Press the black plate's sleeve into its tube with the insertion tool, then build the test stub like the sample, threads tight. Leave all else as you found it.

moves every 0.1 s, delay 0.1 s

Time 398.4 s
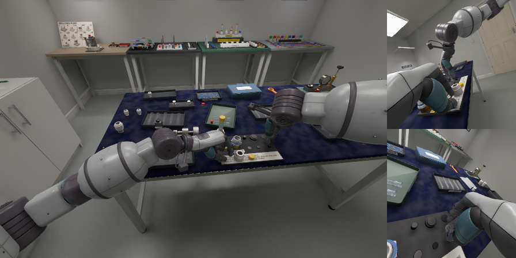C540 R582618373500600500562500579020t522537653i533577655m509578654e653535281 L531619349558581508429555456000t521456653i524427655m509446593e384612282 E499540

Rt500504500i500495500m500496500
Rt500504500i500495500m500496500
Rt500499500i500501500m500495500
Rt500505498i500498499m500499499
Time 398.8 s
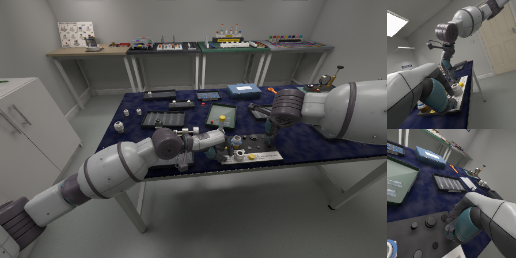C540 R582618373500600500562500579012t521540654i534572655m509574655e653535281 L531619349558581508429555456000t521456653i524427655m509446593e384612282 E499540

Rt501511497i499495498m500497498
Rt501512497m500498498
hold
R500495501m500496498
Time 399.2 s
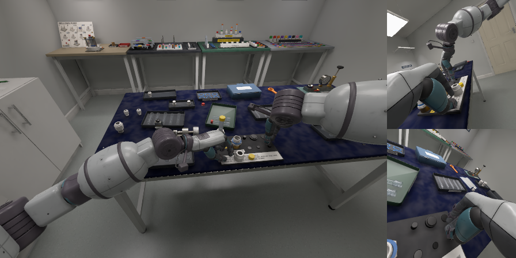C540 R582618373500600500562500579010t521542653i534572655m509573654e653535281 L531619349558581508429555456000t521456653i524427655m509446593e384612282 E499540

R500485501
R493474501500497500500 Lt496519502
R482467499500492500500e499487500
R467472497500486500500e495486505
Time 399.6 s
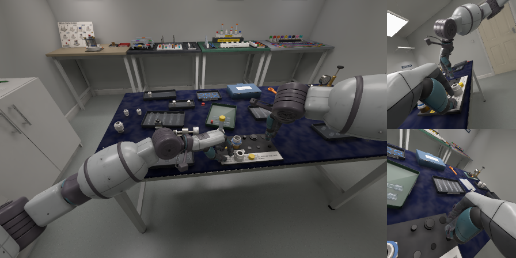C540 R581612373500600500561500580010t521542653i534572655m509573654e653533280 L531619349558581508428555456000t521457653i524427655m509446593e384612282 E499540

R453487496500480500500e489490512
R446498495499478500500
R446502495499478500500i499494498 Lt496518503
R453502495500481501500t502511497i499493498m499495498e488498516
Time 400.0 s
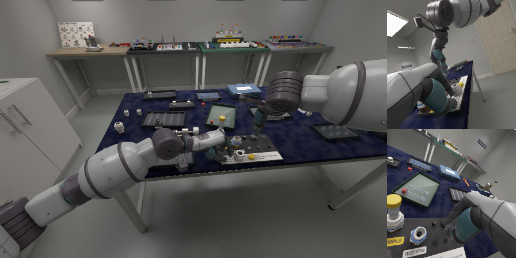C540 R562604370500600500537500593010t521542653i534572655m509573654e650529285 L531620349558581508429555456000t522456652i524427655m509446593e384612282 E499540

R466501497500485501500t502512497m499494498 Lt496518504
R480500498500491501500t502513496
R490501500500496501500t502513496i498492497
Rt501509497i499494498m500496498
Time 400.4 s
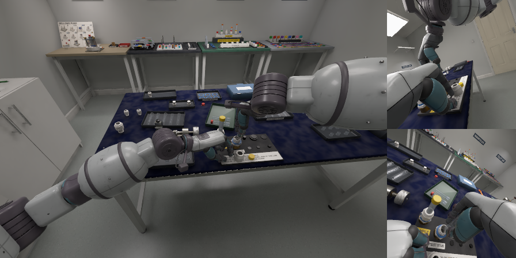C540 R547604368501600500516500599009t522543653i534572655m509573654e645528291 L531620349558581508429555456000t522456653i524427655m509446593e384612282 E499540

R500502501
R500501501t501509498
R500501501
hold
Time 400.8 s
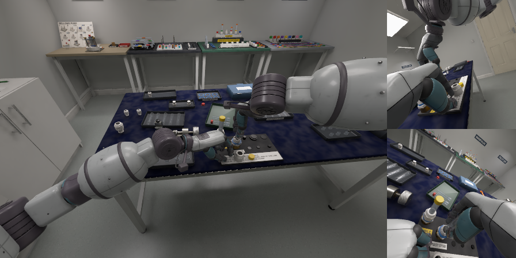C540 R545604368500600500514500599009t522542653i534572655m509573654e645528291 L531620349558581508428555456000t522456653i524427655m509446593e384612282 E499540

Lt495519503
hold
R500502501503499499500
R500502499509499498500
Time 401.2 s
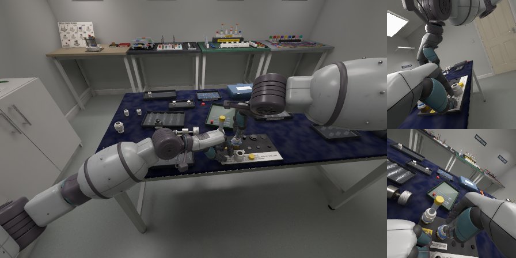C540 R545604368500600501514499599009t522542653i534572655m509573654e645529291 L531620349558581508429555456000t522456653i524427655m509446593e384612282 E499540

R500502498513500498500
R500503498513500499500t502510497i498494498m500495498e504506496 Lt495520502
R500504499511500499500t502512497i498493498
R500506500508500499500t502510497i498494498
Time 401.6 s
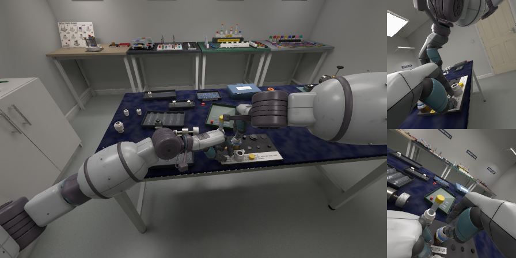C540 R546605368502598518514481597009t522543653i534572655m509573654e646531289 L531619349558581508428555456000t521456653i524427655m509446593e384612282 E499540

R500507500505500499500t501509497 Lt496520503
R500507500
R499505499501500500500i499494498m499496498
R499503497
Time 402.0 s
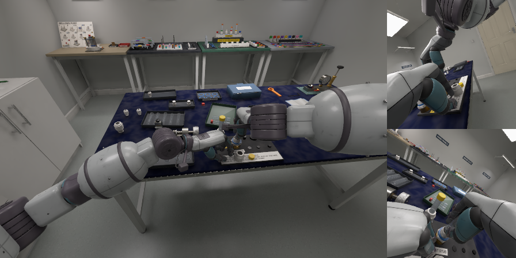C540 R545607367503597525513475596009t522542653i533572655m509572654e647533289 L531619349558581508429555456000t521457653i524427655m509446593e384612282 E499540

R500502496
R500501496
R500501498496500500500
R501502502490500501500t502510497i499493498m500495498e497490502 Lt496519503
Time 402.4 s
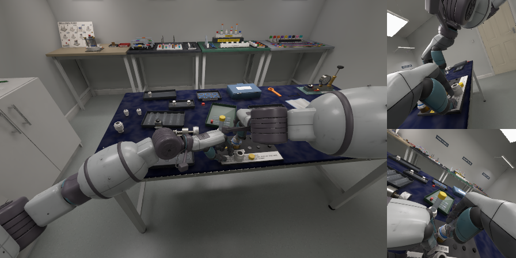C540 R545607365503597525513475596009t522543653i534572655m508573654e647534289 L531619349558581508429555456000t522457653i524427655m509446593e384612282 E499540

R501502506485501502500t502511497i498492497m500494498
R501502507483500502500t502512497i498491497m500493498
R501502506485500502500m500493497 Lt495519503
R501503505489500502500m500493497
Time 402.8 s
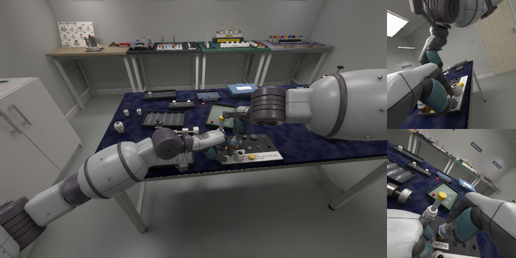C540 R546607367501600508514492599008t522544653i534572655m509573655e646530290 L531619349558581508429555456000t522457653i524427655m509446593e384612282 E499540

R501504504494500501500
R500505502499500500500
R500505501502500500500t501509497i498492497m500494497
R500505501t501507498i498493498m500495498
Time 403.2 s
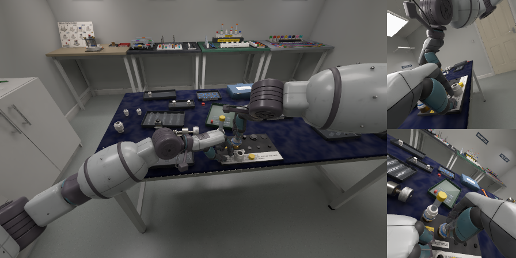C540 R545609368500600499514501599008t522544653i534572655m509573654e644530291 L531619349558581508429555456000t521457653i524427655m509446593e384612282 E499540

R500504501
R500503501t501508498m500496498
Rt501510497m500495498 Lt496518503
Rt501512496i499492497
